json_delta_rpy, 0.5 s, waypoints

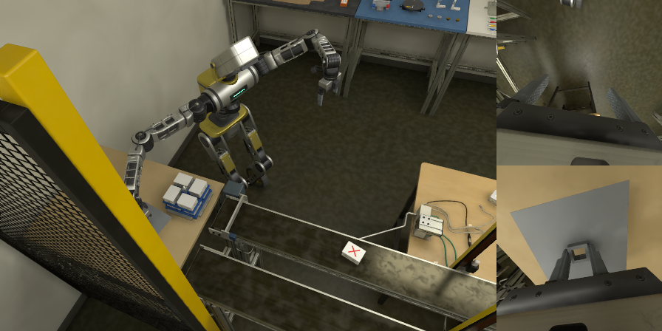R 218 -731 57, 0 -1 -100, -97 -24 0, 33. L 449 279 257, 0 0 -100, 0 100 0, 110. Base. Camera 1164 -839 1456, -47 37 -80, 70 71 -8

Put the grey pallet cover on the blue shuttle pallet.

{"right": {"position": {"x": -0.8, "y": 99.0, "z": 70.0}, "rotation": {"roll": 0.1, "pitch": 0.2, "yaw": -0.5}, "grip": 0.22}, "left": {"position": {"x": 0.2, "y": 0.0, "z": 0.2}}, "base": {"forward": -0.3, "left": 0.1, "turn_left": 0.0}}
